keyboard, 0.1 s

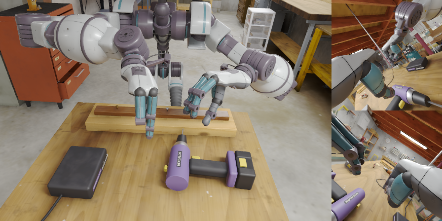R -35 358 444, 7 88 -47, 14 -47 -87, 0, tips 30 55 100, 26 61 154, 9 54 93. L 101 362 526, -46 74 -49, 58 67 46, 76, tips 21 -10 153, 30 -106 155, 6 -106 154. Camera 525, 1 56 83, 100 -3 0

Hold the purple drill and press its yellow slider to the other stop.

R> d1 f12 s3 k1 q6 L> a7 f8 s3 e3 l3 x1
